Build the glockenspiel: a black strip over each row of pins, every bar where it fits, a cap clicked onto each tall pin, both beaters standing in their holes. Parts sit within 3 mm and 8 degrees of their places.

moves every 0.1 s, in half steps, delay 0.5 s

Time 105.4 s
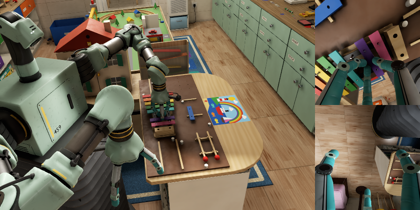C536 R472642364500600500535500594142t500418647i571541647m429541647e430602311 L491701502500600496510496401018t500522646i512493645m488493645e458622563

L566492529499412506500
L566494529499410506500
L566496529497410505500
L565498528498410503500
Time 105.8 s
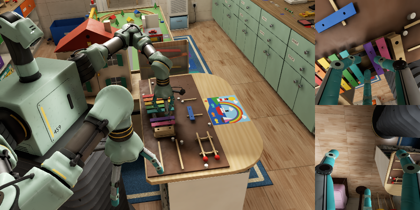C536 R472642364500600500535500594142t500418647i571541647m429541647e430602311 L495696504500600496520496402036t500526647i522487647m478487647e457622564

L565502528498410503500
L563508527496410502500
L560520528496412502500
L553532524495416501500
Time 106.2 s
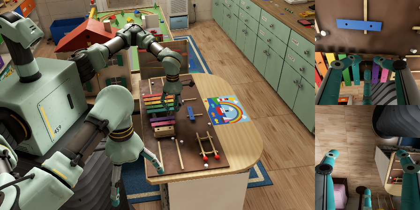C536 R472642364500600500535500594142t500418647i571541647m429541647e430602311 L507694509498600495565498424036t500526647i522487647m478487647e460621562

L540542518497434501500
L525548512497456501500
L510536506
L503520502
